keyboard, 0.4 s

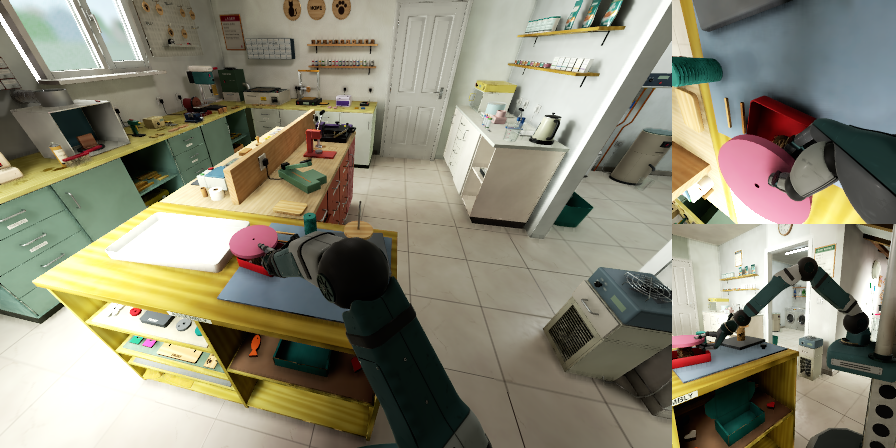R -261 574 643, -66 -2 75, 8 99 10, 7, tips 16 35 124, 22 58 125, 5 57 125. Base. Head 0 36. Camera 1537, 0 59 81, 100 0 0

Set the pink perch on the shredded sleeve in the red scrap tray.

> r1 z7 thumb -5 -38 17 index 2 27 11 middle 1 19 8
